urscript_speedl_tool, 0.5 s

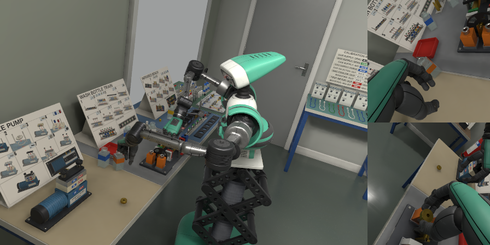R 67 742 1320, -1 100 0, -40 0 -92, 18, tips 15 31 124, 24 63 125, 6 64 125, -10 43 56, -22 41 51. L -117 745 1146, -1 100 -1, 37 0 -93, 25, tips 15 -27 125, 24 -66 126, 7 -66 126, -10 -40 66, -21 -39 59. Base. Camera 882, 7 42 91, 99 -17 0

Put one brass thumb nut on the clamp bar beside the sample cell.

speedl(in_tool([0.000, 0.000, 0.000, 0.00, 0.00, 0.00]), a=5) # right
rq_move(249) # right
set_thumb([0.000, 0.000, 0.000]) # right
set_index([0.000, 0.000, 0.000]) # right
set_middle([0.000, 0.000, 0.002]) # right
set_ring([0.000, 0.000, 0.000]) # right
set_little([0.000, 0.000, 0.000]) # right
speedl(in_tool([0.001, 0.000, 0.000, 0.00, 0.00, 0.00]), a=5) # left
rq_move(191) # left
set_thumb([0.000, 0.000, 0.000]) # left
set_index([0.000, 0.000, 0.000]) # left
set_middle([0.000, 0.000, 0.000]) # left
set_ring([0.000, 0.000, 0.000]) # left
set_little([0.000, 0.000, 0.000]) # left
set_base([-0.050, -0.171, 0.003])
